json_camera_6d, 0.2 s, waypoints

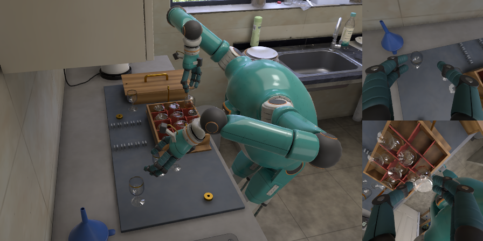R 37 -139 1315, -2 83 56, 51 -47 72, 39, tips 0 -28 145, 12 28 146, -12 28 147. L -83 118 958, -72 50 48, 8 -63 77, 60, tips 0 39 145, 12 -38 146, -12 -38 146. Base. Camera 828, 2 -82 -57
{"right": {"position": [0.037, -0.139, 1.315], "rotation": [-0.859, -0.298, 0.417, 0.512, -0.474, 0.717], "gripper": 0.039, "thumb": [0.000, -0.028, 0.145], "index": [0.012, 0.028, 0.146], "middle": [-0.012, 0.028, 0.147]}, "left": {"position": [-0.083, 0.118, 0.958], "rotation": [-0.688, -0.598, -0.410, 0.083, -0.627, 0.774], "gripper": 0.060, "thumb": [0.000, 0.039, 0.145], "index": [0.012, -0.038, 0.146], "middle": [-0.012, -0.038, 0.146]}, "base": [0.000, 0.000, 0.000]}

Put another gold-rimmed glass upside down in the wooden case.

{"right": {"position": [0.038, -0.139, 1.315], "rotation": [-0.860, -0.296, 0.416, 0.510, -0.472, 0.719], "gripper": 0.024, "thumb": [0.000, -0.024, 0.144], "index": [0.012, 0.025, 0.146], "middle": [-0.012, 0.024, 0.146]}, "left": {"position": [-0.088, 0.158, 0.971], "rotation": [-0.692, -0.631, -0.349, 0.099, -0.563, 0.821], "gripper": 0.060, "thumb": [0.000, 0.039, 0.145], "index": [0.012, -0.038, 0.146], "middle": [-0.012, -0.038, 0.146]}, "base": [0.000, 0.000, 0.000]}
